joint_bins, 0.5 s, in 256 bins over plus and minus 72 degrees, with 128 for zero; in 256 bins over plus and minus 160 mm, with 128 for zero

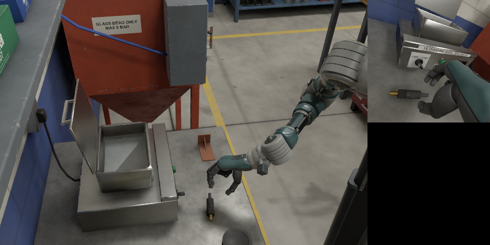R joints -46 15 15 132 -28 -65 93, 255 -392 83, 33 -14 -93, 21 -95 22, 41, tips 15 19 124, 24 75 125, 6 75 125, -10 40 66, -21 39 59. Torso joints 890. Camera 935 -21 959, -62 -47 -62, -60 80 -1

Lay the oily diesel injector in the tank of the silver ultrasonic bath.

118 150 135 116 156 162 128 99 128 129 128 128 128 128 128 127 128 128 128 127 128 128 128 127
